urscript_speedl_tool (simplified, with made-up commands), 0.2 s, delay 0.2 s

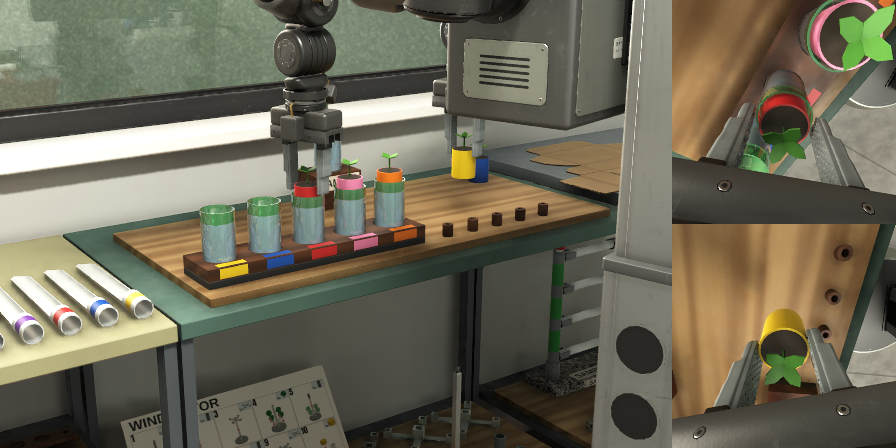R 226 372 1712, 0 100 0, 79 0 -61, 42. L -50 380 1497, 0 100 0, 79 0 -61, 52. Base. Camera 518, 0 29 96, 100 1 0

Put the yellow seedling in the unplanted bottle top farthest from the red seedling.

right: speedl(in_tool([0.000, 0.000, -0.146, 0.00, 0.00, 0.00]), a=5)
right: rq_move(163)
left: speedl(in_tool([0.001, 0.001, -0.097, 0.00, 0.00, 0.00]), a=5)
left: rq_move(135)
set_base([0.000, 0.000, 0.00])
